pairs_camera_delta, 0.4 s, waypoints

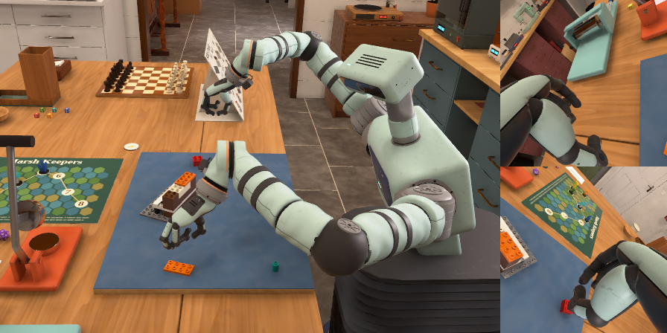R -96 -143 1325, -3 87 50, -99 -10 12, 0, tips 15 31 90, 15 48 92, 5 36 62. L -137 159 968, -11 85 51, 72 -28 63, 27, tips 13 -12 91, 13 -67 92, 5 -36 62. Base. Camera 775, 3 -87 -50

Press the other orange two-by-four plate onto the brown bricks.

R: position x=+0 y=+0 z=+0 thumb thumb_x=+0 thumb_y=+0 thumb_z=+0 index index_x=+0 index_y=+0 index_z=+0 middle middle_x=+0 middle_y=+0 middle_z=+1 | L: position x=-19 y=-13 z=+57 rotation rx=+3.4 ry=-21.6 rz=-11.4 grip=+1 thumb thumb_x=+0 thumb_y=+0 thumb_z=+0 index index_x=+0 index_y=+0 index_z=+0 middle middle_x=+0 middle_y=+0 middle_z=+0
